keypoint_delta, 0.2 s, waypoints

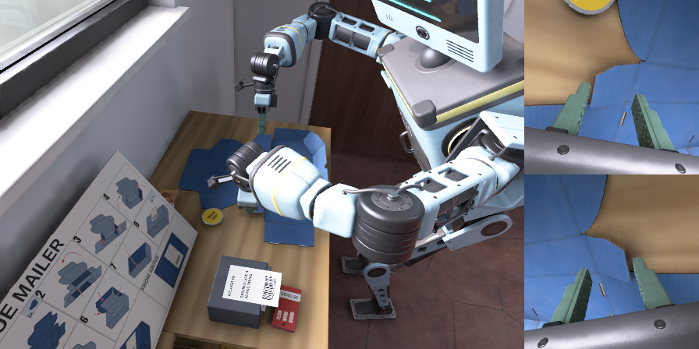R 27 656 903, 0 95 -30, 9 30 95, 48. L -1 665 581, 5 95 31, 9 -31 95, 48. Base. Camera 719, 3 70 72, 100 -4 0

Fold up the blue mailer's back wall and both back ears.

R504524510494490485494500481 L504525486494490514494499517 B499500500
